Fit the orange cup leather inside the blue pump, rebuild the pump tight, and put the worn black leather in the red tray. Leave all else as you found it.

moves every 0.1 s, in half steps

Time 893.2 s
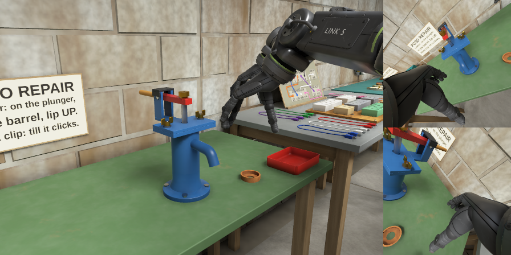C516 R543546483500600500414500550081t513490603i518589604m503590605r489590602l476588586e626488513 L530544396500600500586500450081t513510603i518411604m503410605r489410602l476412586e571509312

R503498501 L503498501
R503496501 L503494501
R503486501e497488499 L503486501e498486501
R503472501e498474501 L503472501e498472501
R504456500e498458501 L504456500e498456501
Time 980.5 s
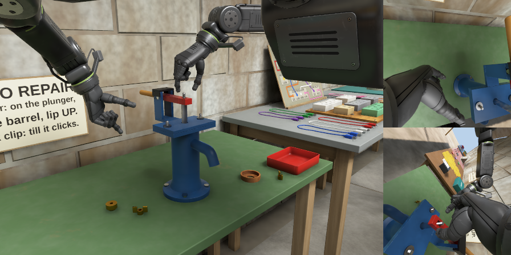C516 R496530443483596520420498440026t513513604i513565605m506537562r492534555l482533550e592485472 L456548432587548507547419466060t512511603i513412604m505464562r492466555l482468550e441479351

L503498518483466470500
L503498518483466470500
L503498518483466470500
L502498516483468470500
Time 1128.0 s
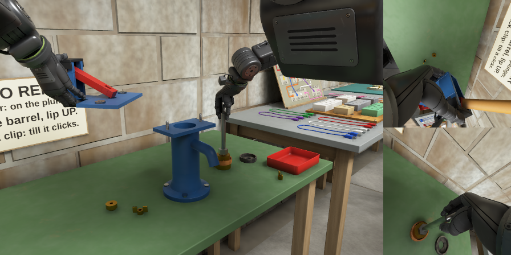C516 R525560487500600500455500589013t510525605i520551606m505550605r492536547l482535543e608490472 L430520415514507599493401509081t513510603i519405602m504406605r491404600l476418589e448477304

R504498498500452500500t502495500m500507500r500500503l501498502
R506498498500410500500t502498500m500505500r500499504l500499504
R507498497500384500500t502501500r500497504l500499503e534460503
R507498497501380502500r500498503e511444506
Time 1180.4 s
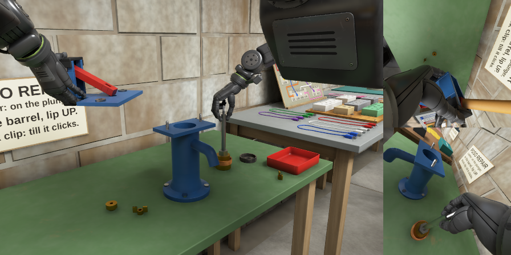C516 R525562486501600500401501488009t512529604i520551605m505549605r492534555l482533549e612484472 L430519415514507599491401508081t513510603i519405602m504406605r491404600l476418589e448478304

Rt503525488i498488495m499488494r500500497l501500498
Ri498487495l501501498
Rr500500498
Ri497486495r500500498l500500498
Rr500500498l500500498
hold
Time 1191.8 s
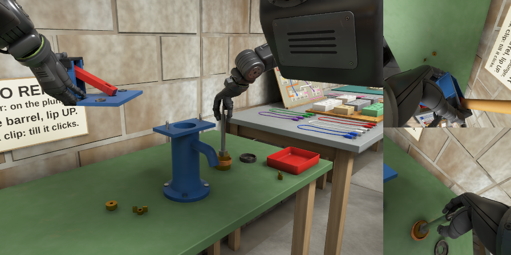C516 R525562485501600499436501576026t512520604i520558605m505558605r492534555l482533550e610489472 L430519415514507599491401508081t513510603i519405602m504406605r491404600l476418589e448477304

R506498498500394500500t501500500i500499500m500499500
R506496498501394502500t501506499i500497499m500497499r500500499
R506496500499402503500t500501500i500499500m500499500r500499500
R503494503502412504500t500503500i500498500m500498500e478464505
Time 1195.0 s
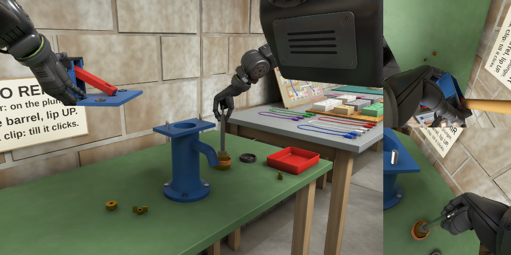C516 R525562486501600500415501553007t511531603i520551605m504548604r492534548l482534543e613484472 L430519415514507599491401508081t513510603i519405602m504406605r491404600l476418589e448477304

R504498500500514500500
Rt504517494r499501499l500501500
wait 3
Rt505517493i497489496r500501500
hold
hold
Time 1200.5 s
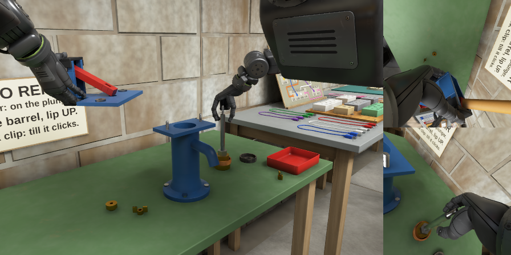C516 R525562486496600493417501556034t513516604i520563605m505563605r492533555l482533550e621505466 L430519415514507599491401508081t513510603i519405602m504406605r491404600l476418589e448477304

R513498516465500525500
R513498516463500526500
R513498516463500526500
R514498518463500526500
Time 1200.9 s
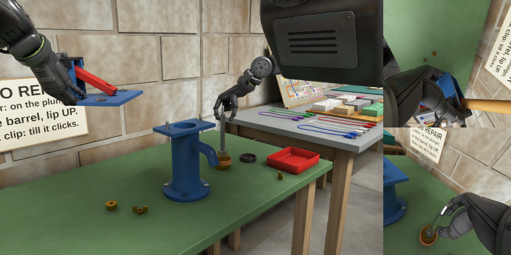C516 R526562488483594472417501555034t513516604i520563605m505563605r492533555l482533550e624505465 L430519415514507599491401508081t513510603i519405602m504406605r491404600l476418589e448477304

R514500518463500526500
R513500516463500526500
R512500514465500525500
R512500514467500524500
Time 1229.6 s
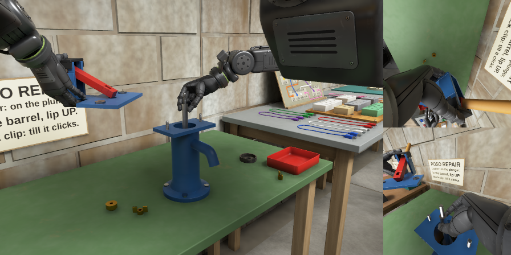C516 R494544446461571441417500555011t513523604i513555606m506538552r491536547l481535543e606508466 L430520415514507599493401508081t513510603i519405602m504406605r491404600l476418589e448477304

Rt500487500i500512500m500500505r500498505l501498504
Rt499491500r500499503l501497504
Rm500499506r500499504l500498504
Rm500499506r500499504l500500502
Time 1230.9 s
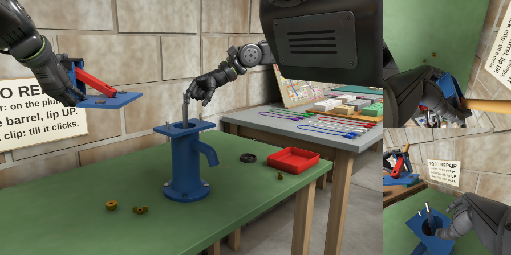C516 R503542454465576446414498552027t513512604i513566606m506537562r492534555l482533550e613503468 L430520415514507599493401508081t513510603i519405602m504406605r491404600l476418589e448477304

R564480513533480486500 L517490510500504496500
R564480508535480486500 L533488528500512496500
R565482506535480486500 L553484550500520496500
R565482506536478487500 L569482569498528494500
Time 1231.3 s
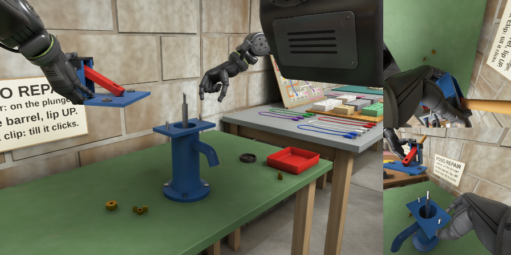C516 R514539456478589459409496541027t513512604i513566606m506537562r492534555l482533550e620497469 L435519420522507597494401509081t513510603i519405602m504406605r491404600l476418589e446477308

R565484506536478487500 L580480579498532494500
R565484506535478486500 L584480584498534494500
R565482506535480486500e534460499 L584480584500534494500
R564482504535480486500e535466496 L584480584498534494500
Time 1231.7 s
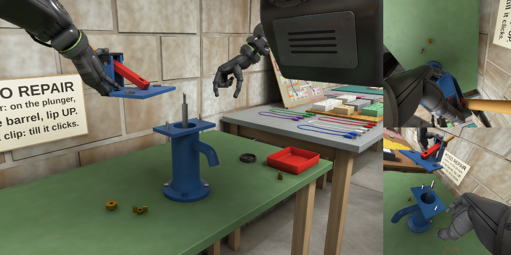C516 R525537458489597477404496528027t513512604i513566606m506537562r492534555l482533550e627491468 L449517435541509591496401511081t513510603i519405602m504406605r491404600l476418589e441475322

R564484504536480487500e534468494 L584480582498534494500e484486608
R562486505533480486500 L584480584498534494500e493486615
R554486504528484489500 L584480584498534494500
R542488502522486491500 L584480584498534494500
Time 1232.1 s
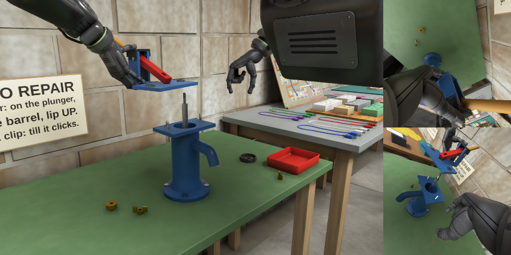C516 R535535460498600495402499517027t513512604i513566606m506537562r492534555l482533550e633486467 L463515450559510580498401513081t513510603i519405602m504406605r491404600l476418589e440472341

R528492499 L577486576498532494500
R514496498507496497500 L565492564498528494500
L545506542498518494500
L526518522
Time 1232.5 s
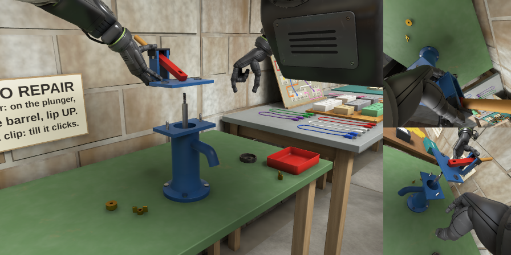C516 R537534461500600500401500515027t513512604i513566606m506537562r492534555l482533550e635485466 L474516461570510570499401514081t514510603i519405602m504406605r491404600l476418589e442474357

L513516505
hold
hold
L502494495497500497500
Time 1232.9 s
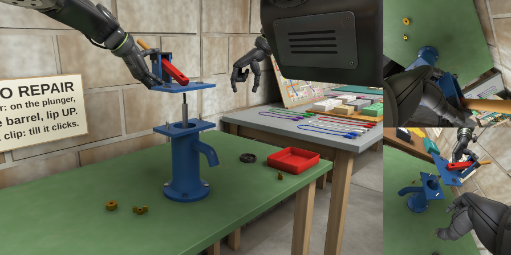C516 R537534460500600500401500515027t513512604i513566606m506537562r492534555l482533550e635485466 L475518461571509570499401514081t513510603i519405602m504406605r491404600l476418589e442475359

R503498497
hold
hold
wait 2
R500498496
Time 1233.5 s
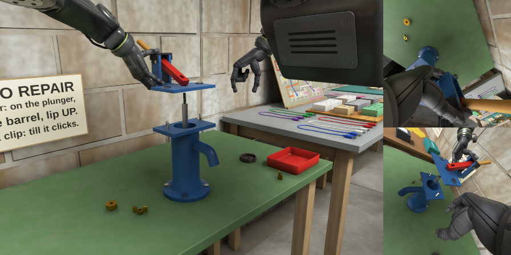C516 R537534460500600500401500515027t513512604i513566606m506537562r492534555l482533550e635485466 L475519461571510570500401514081t513510603i519405602m504406605r491404600l476418589e442475359

R500500496
hold
hold
hold
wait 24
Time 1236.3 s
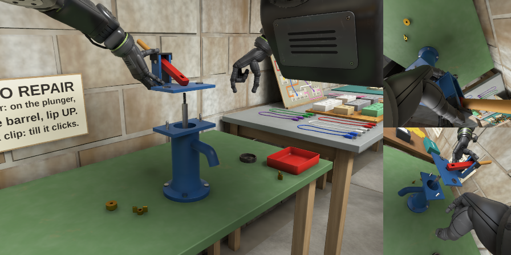C516 R537534460500600500401500515027t513512604i513566606m506537562r492534555l482533550e635485466 L475519461571510570500401514081t513510603i519405602m504406605r491404600l476418589e442475359

L504502494498504494500
L505510491497508493500
L505518491
L503520492
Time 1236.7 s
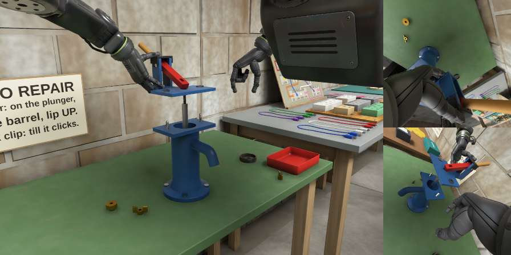C516 R537534460500600500401500515027t513512604i513566606m506537562r492534555l482533550e635485466 L475521460573509568499401515081t513510603i519405602m504406605r491404600l476418589e443477359

L502518495498502496500
L502518495
L502518495
L502518495
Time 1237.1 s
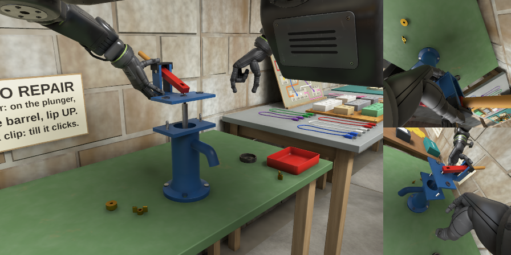C516 R537534460500600500401500515027t513512604i513566606m506537562r492534555l482533550e635485466 L475526460573509567499401514081t514510603i519405602m504406605r491404600l476418589e443480359

L503510497
hold
hold
hold
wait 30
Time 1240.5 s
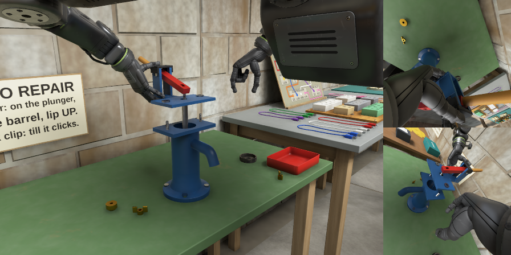C516 R537534460500600500401500515027t513512604i513566606m506537562r492534555l482533550e635485466 L475528460573509567499401514081t514510603i519405602m504406605r491404600l476418589e443481360

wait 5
L505494496
L505496496t502457500
L505498496
L505498496
L503500497
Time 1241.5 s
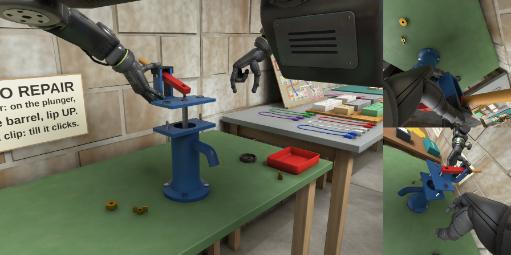C516 R537534460500600500401500515027t513512604i513566606m506537562r492534555l482533550e635485466 L475528460573509567499401514081t513510603i519405602m504406605r491404600l476418589e443481360

L502500495
L502502495
L503500497
L503500497
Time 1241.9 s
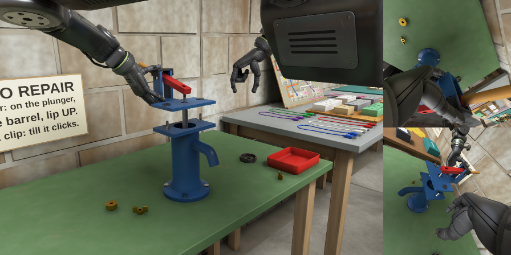C516 R537534460500600500401500515027t513512604i513566606m506537562r492534555l482533550e635485466 L475530460573509567499401514081t513510603i519405602m504406605r491404600l476418589e443482360

Le503498512
L503496497
hold
hold
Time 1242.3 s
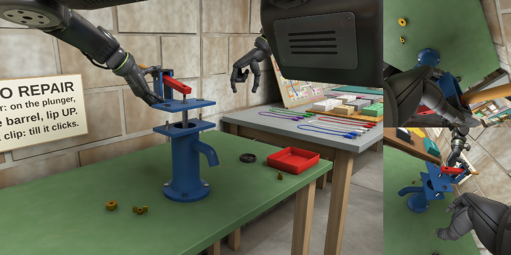C516 R537534460500600500401500515027t513512604i513566606m506537562r492534555l482533550e635485466 L475530460573509567499401514081t513510603i519405602m504406605r491404600l476418589e443481360

hold
hold
hold
hold
hold
hold
hold
hold
hold
hold
Lt503457500
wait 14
L502494495
L502500495
L502510495
L501516497
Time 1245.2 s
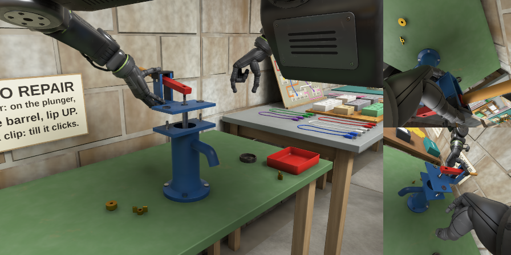C516 R537534460500600500401500515027t513512604i513566606m506537562r492534555l482533550e635485466 L475532460573509567499401514081t513510603i519405602m504406605r491404600l476418589e443482360

L501518497
L501518497498498496500
L501516497
L501510497
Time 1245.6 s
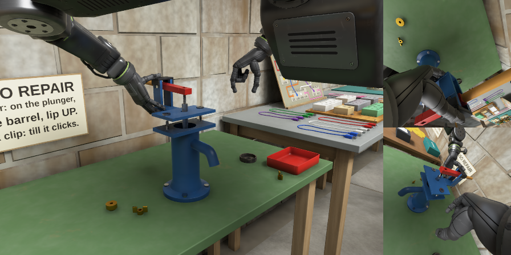C516 R537534460500600500401500515027t513512604i513566606m506537562r492534555l482533550e635485466 L475536460573509568499401514081t513510603i519405602m504406605r491404600l476418589e444485361

hold
hold
R501498497
hold
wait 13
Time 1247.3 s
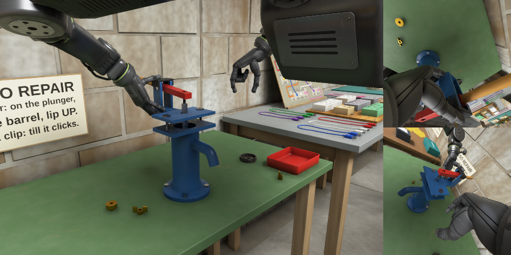C516 R537534460500600500401500515027t513512604i513566606m506537562r492534555l482533550e635485466 L475537461573509568499401514081t513510603i519405602m504406605r490404600l476418589e444485361

Lr499522505
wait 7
L503494497
L503496497
L503498497
L503500497
L503500497
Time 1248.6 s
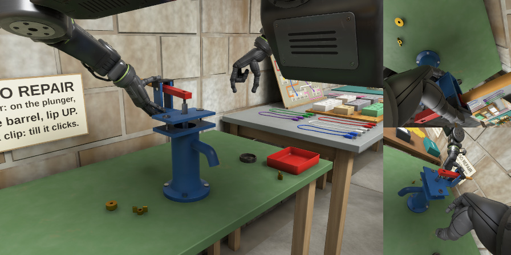C516 R537534460500600500401500515027t513512604i513566606m506537562r492534555l482533550e635485466 L475538461573509568499401514081t513510603i519405602m504406605r490404600l476418589e444486361

L503500497r500522505
L503500497
L503500497
hold
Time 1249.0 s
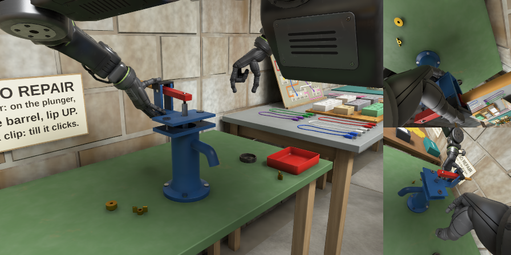C516 R537534460500600500401500515027t513512604i513566606m506537562r492534555l482533550e635485466 L475539461573509568499401514081t513510603i519405602m504406605r490404600l476418589e444486362

L501496497
hold
hold
hold
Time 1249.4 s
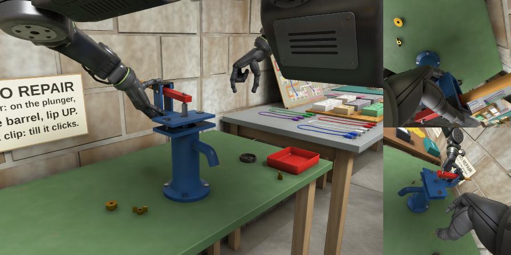C516 R537534460500600500401500515027t513512604i513566606m506537562r492534555l482533550e635485466 L475540461573509568499401514081t513510603i519405602m504406605r490404600l476418589e444487362

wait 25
L505492496499500498500
hold
L505494496499500498500
L503496497
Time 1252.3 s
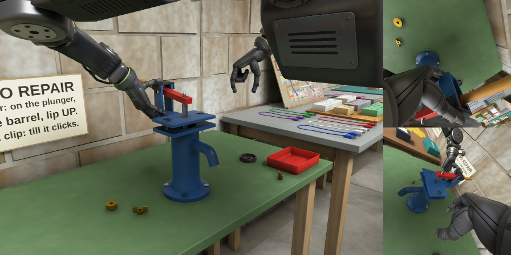C516 R537534460500600500401500515027t513512604i513566606m506537562r492534555l482533550e635485466 L475540461573509568500401513081t513510603i519405602m504406605r490404600l476418589e444487361

L503500497
L501502497
L501504497
L503506497
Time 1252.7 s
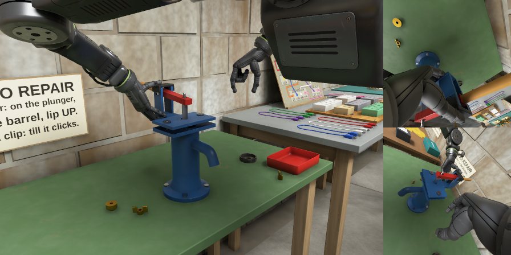C516 R537534460500600500401500515027t513512604i513566606m506537562r492534555l482533550e635485466 L475541461573509568500401513081t513510603i519405602m503406605r490404600l476418589e444487362

L503508497
L503508497
L503506497
L503504497
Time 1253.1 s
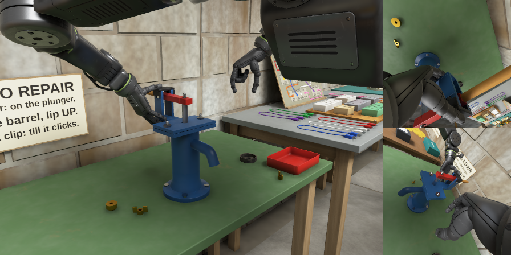C516 R537534460500600500401500515027t513512604i513566606m506537562r492534555l482533550e635485467 L475544461573509568500401513081t513510603i519405602m503406605r490404600l476418589e445489362

L503502497
hold
Lm501532499
hold
Lt501457500
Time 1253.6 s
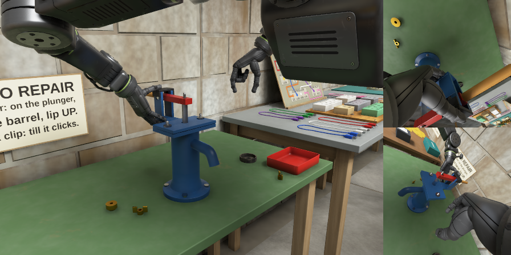C516 R537534460500600500401500515027t513512604i513566606m506537562r492534555l482533550e635485466 L475544461573509568500401513081t515510603i518405602m503407605r490405600l476418589e445489362

L501494497499500498500
hold
Lt500457500
Lm502532499
hold
hold
Lt500457500
L503496497
hold
hold
Lt499457500
hold
Lr501521505
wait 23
L501498497500500500500
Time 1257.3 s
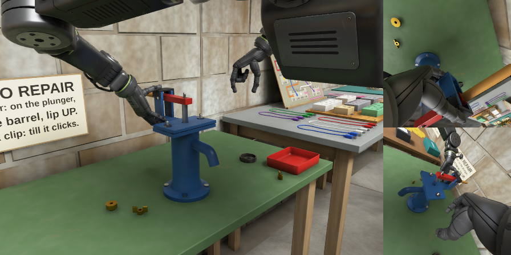C516 R537534460500600500401500515027t513512604i513566606m506537562r492534555l482533550e635485467 L475544461573509568500401513081t515510603i518405602m503407605r490405600l476418589e445490362

hold
hold
Lt498457500i499547504
L501498497500500500500
Lr502521504
